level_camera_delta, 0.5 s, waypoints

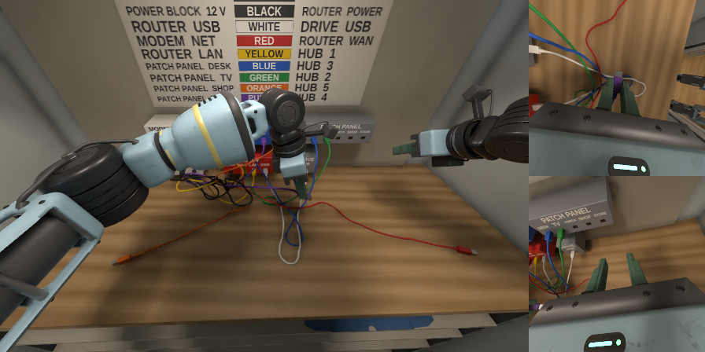R 350 252 398, -8 64 77, 100 1 9, 34. L 94 328 332, 31 95 -5, -10 -2 -100, 14. Base. Head 0 40. Camera 474, 0 65 76, 100 0 0

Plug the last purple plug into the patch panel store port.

R501500499 L515492501500494495486 B500500500
